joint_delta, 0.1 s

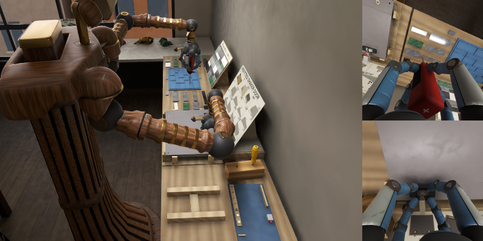R joints 18 71 -93 97 71 -89 46, 609 74 90, 0 0 -100, 82 57 0, 40, tips 0 -30 179, 30 0 178, 0 30 179, -31 0 179. L joints 79 101 -97 91 100 -83 -24, 618 641 290, 0 1 -100, -83 56 1, 35, tips 0 30 176, 26 -1 176, -1 -24 176, -29 1 176. Torso joints 401. Base. Camera 181 -1121 1097, 17 80 -57, 98 -21 -1

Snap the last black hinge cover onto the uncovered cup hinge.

R501500497499499504499498t500501500i499500500m501499500r501500500 L500501501500501499500485t500478487i467500478m500530482r533499480 B500500500
